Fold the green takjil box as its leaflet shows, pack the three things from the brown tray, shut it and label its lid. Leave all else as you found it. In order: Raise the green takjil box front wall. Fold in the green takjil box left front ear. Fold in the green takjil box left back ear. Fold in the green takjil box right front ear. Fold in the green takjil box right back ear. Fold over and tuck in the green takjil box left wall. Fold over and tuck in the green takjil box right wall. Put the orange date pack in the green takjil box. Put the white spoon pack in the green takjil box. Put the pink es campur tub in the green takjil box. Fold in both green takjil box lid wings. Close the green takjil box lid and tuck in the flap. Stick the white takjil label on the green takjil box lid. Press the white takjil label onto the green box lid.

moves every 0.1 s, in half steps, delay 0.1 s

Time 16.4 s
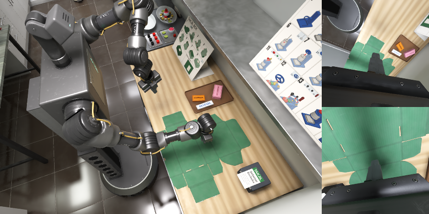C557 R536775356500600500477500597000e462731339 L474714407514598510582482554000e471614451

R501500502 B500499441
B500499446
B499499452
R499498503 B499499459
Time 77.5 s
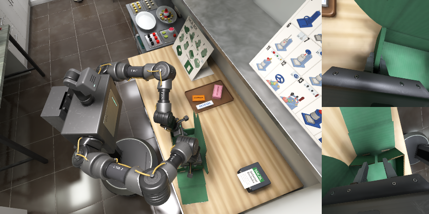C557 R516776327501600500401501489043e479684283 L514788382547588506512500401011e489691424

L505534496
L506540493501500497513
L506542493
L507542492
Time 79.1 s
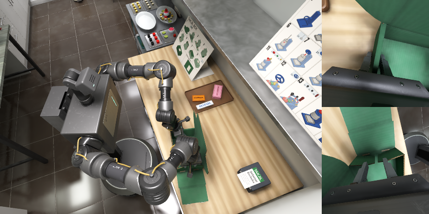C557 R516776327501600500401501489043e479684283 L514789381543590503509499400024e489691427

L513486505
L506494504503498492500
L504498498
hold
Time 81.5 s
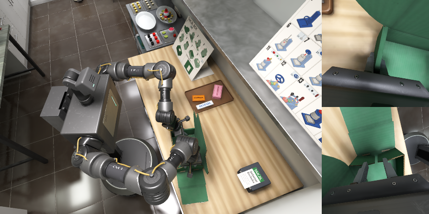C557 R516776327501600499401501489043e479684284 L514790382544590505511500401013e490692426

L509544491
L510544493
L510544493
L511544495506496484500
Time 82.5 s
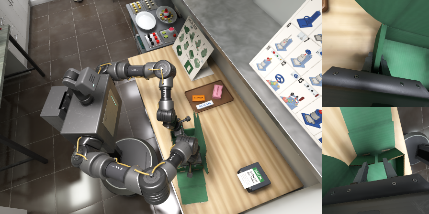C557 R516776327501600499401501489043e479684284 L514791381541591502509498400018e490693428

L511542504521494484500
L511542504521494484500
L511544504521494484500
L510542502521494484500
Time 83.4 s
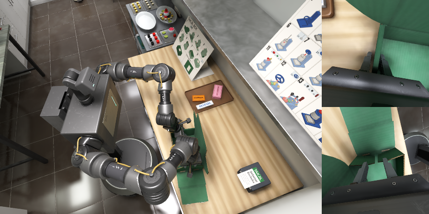C557 R516776327501600499401501489043e479684284 L514791382541591511507509401024e489693422

L512508488486492480508
L511492490489492481500
L510480493497494484518e491478485
L508476494
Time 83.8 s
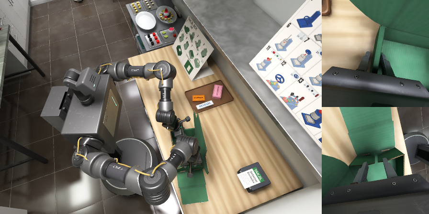C557 R516776327501600499401501489043e479684283 L515789381545589503509499400038e489690426

L506478493504496494525
L506488489
L506496484502498499527
L505502478
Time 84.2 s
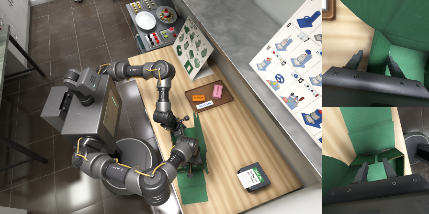C557 R516776326501600500401501489043e479684283 L515784379548588505511500401077e487688423

L506502475500500500526
L505504473
L505504473
L505504473
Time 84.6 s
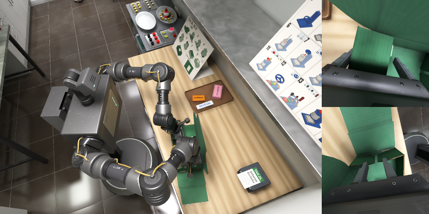C557 R516777326501600500401501489042e479684283 L516784374548588505511500401110e486688419

L506504475
L506504484
hold
hold
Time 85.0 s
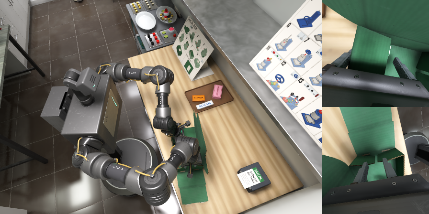C557 R516777326501600500401501489042e479684283 L516784371548588506511500401110e486689416

L501488497488500503500
L496474495476502505500
L490464498468502508500
L487464500465502510478
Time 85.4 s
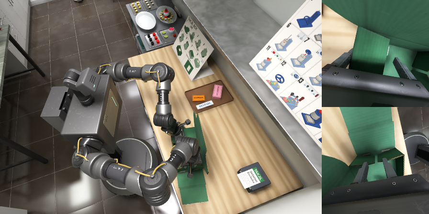C557 R516777326501600500401501489042e479684283 L515780370546589496511490401110e488686426

L486466498467502509500
L488472497470502507460
L492488506480502505460
L497502512493502503460
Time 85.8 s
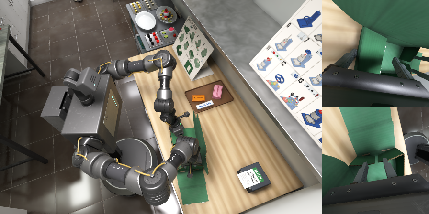C557 R516776326501600499401501489044e479683283 L512774371541588476511469405090e491685443

L498510514498500501463e501498522
L500512513498500501500
L501512511498500501500
L504514514503500501500
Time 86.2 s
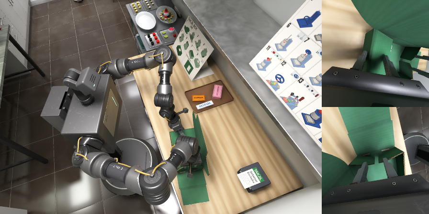C557 R516776326501600499401501489045e479683284 L511775376541588475510468406046e491685447

L508518512511500499500
L511526508517500499500
L514534502524498495500
L520542504530496493460
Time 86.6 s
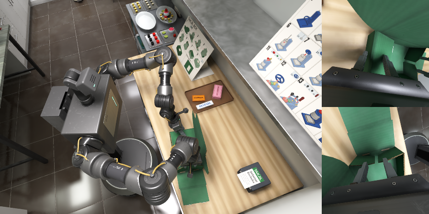C557 R516776326501600499401501489044e479684283 L512778378542589482510475404045e491686441

L524542509532496489460
L522540514531498490460
L515528513523500493490
L509520505514500498493
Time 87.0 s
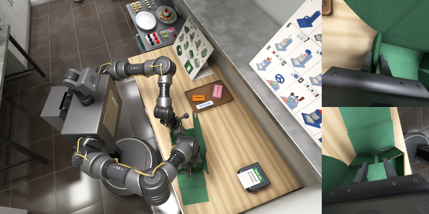C557 R516776326501600499401501489044e479684284 L515785381548588502511496401011e489689427

L506516504506500499495
L507516501500502500495
hold
hold
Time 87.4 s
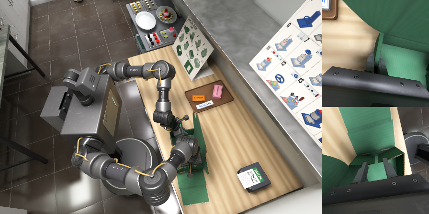C557 R516776326501600500401501489044e479684284 L515785381548587506512501401009e488689424

L507514501
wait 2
L506522499500502500506
L506528499
L507536497
L507540497498502501506
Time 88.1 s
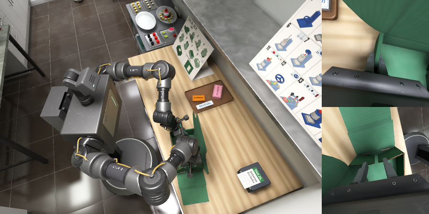C557 R516776326501600499401501489044e479684284 L515786381549587506512501401009e488690423

L505536496
L505534497
L507536497
L507540497e500520487
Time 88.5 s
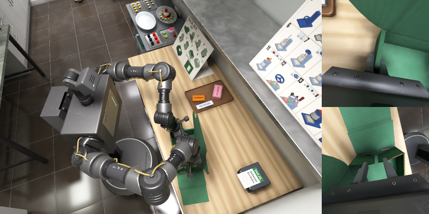C557 R516776326501600499401501489044e479684284 L515789381547588506512500401010e489692425

L509542496e500520487
L509544496e501528484
L511546495
L511546495
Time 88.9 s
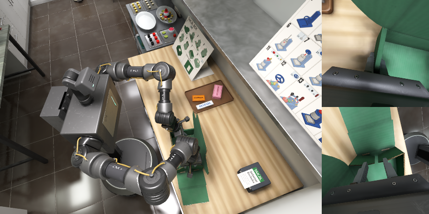C557 R516776326502600499401501489044e479684284 L514790381544590506512500401010e489692425

L514546496
hold
L514544496
hold
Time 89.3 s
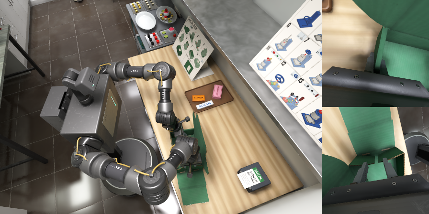C557 R516776326502600499401502489044e479684284 L514790381542590505512500401009e489692425

hold
L514544496502502486509
hold
L514546496
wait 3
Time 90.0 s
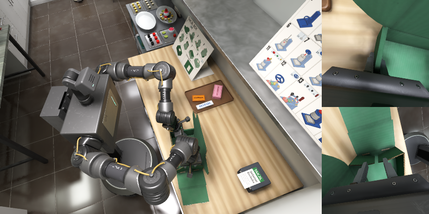C557 R516776326502600499401501489044e479684284 L514791381542591505512500401010e490692426

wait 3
L516556497503502483500
L516564497
R510506498501500502500 L510506498501500502509
L510504498
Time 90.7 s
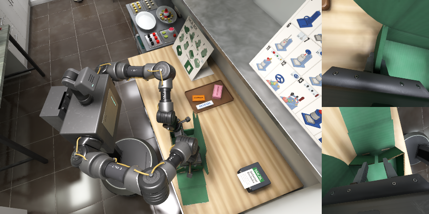C557 R516776326501600499401501489044e479684284 L513791381538592504512500401010e490693427

R510508498 L512506497501500493509
hold
hold
R499514498 L505514497501502488500
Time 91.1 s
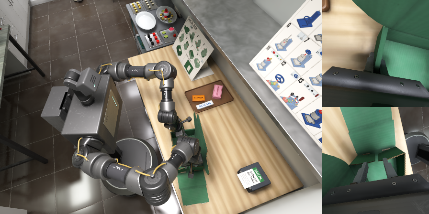C557 R517776326501600499401501489044e479683284 L515790380539592505512500401010e490692427

R500518500 L508516498501502484500
R500520500 L508520498501502479500
L511524499502502477540
L511526499504502476540
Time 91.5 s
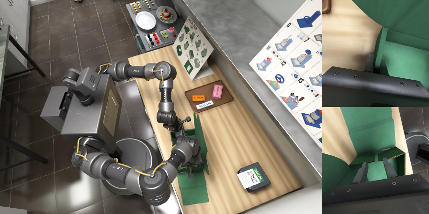C557 R517776326502600499401502489044e479684284 L515790380543590505512500401011e490692426

L511528499504502476540
L509532500506502480539
L506534504512500483500
L506534508522500485500
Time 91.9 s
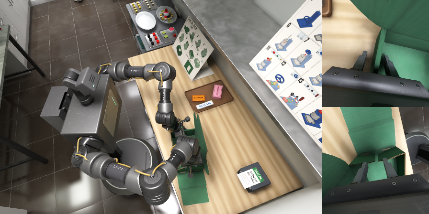C557 R517776326502600499401502489044e479684284 L516789381546589506511501401058e489692424

L505532511529502486500
L506532513533502487500
L506530513535500486500
L506528513537500485500
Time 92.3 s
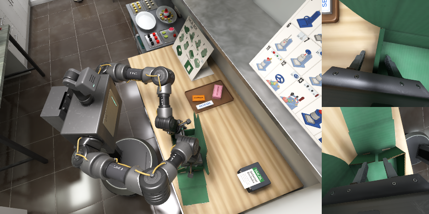C557 R517776326502600499401502489044e479684284 L516789383544587521509519402058e486693415

L506528513534500484500
L506530508524500484500
hold
hold
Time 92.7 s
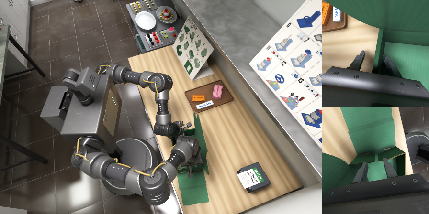C557 R517776326502600499401502489044e479684284 L515789384543584532507532405058e484694409

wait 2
L507534501507498481497
hold
L507534501507498481497
L507534501508498483497
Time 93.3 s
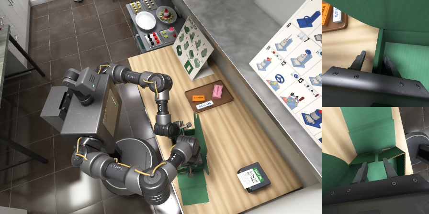C557 R517776326502600499401502489044e479684284 L516789384544584532507532406054e484694409

L507536501
L509538500507498481497
L509542500
L509544500507498481497
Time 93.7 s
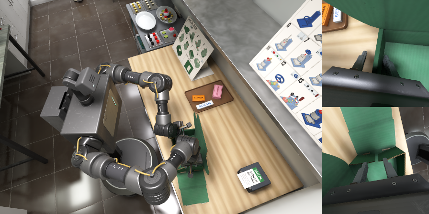C557 R517776326502600499401502489044e479684284 L516789384544584532507532406049e484694409

L509546500
L509546500508498483497
hold
L508546503510496480497
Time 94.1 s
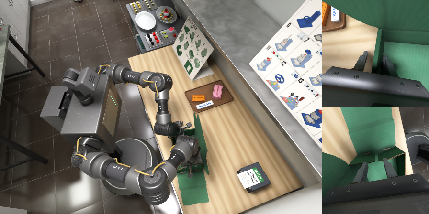C557 R517776326502600499401502489044e480684284 L515789384543585530506531405044e484694410

hold
L509544505510494480497
hold
L509544505510494480497
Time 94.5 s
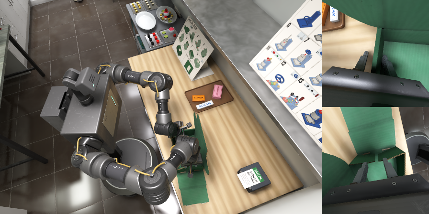C557 R517776326502600499401502489044e479684284 L515789384543585529505530405041e484694410

hold
L510544507512494479496
hold
L508538507512492479494
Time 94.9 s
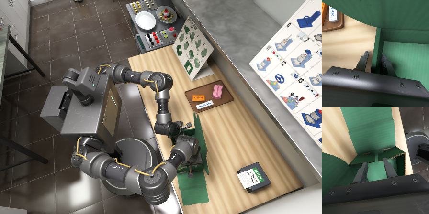C557 R517776326502600499401502489044e479684284 L515789383543586529504530405038e484694410

L509530509
L510524511514492478494
L510516511
L509512514
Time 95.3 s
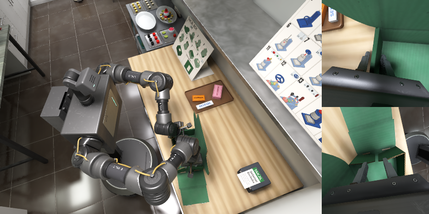C557 R517776326502600500401502489044e479684284 L516789383544585529505530405033e484694410

L509512514511492481494
L508512512
L507514514510494484494
L507516514
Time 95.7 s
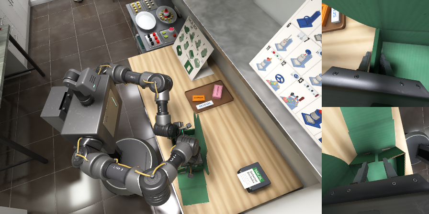C557 R517776326502600500401502489044e479684284 L515788383545584531507531405028e483694408

L509524515508496485495
L509528515
L509534515507496488494
L509538515
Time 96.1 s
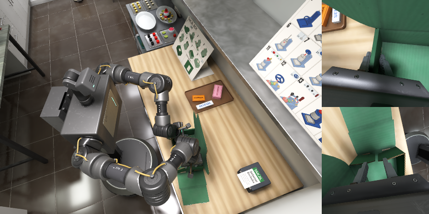C557 R517776326502600500401502489044e479684284 L515788383546583531508531405027e483694408

L509542515
L509544515
L508546516
hold
L508546516
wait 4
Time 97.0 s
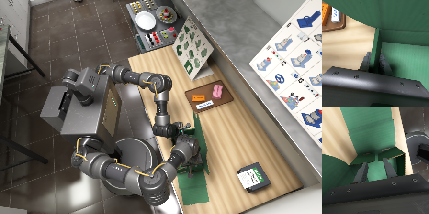C557 R517776326502600500401502489044e479684284 L516788383546583530508530405026e483694409

L508544516510496489520
hold
L509544514
L511540508
L513538505
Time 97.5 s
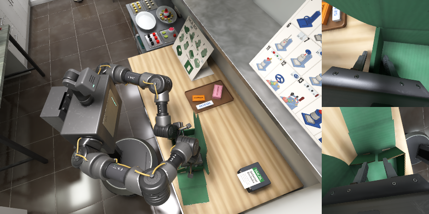C557 R517776326502600499401502489044e479684284 L515789383543584533508532406046e483695408

L512538503e494542474
L514540502505500482500
hold
hold
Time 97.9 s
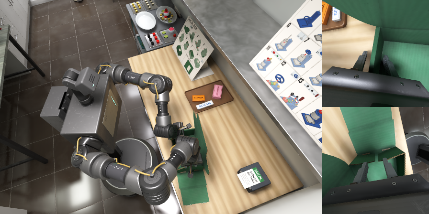C557 R517776327502600499401502489044e480684284 L515789383543584533508533406046e484696408

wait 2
R501512497
R501504497
R503496496
R503490496
